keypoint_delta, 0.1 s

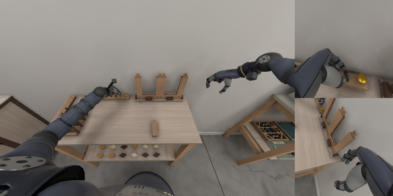R 395 386 437, 0 100 1, -71 0 70, 56, tips 15 11 125, 23 82 126, 6 82 125, -10 40 66, -22 39 59. L -220 548 566, 48 82 30, 51 2 -86, 2, tips 16 -35 124, 16 -59 126, 7 -44 69, -10 -40 61, -22 -40 55. Base. Head 12 47. Camera 618, 0 73 68, 100 0 0

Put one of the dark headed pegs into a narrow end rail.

R500500500503500497497500503t500499500i500500500m500500500r500500500l500500499 L518481485487506506494503500t501496499i501505498m500500499r500499499l500500500 E501500
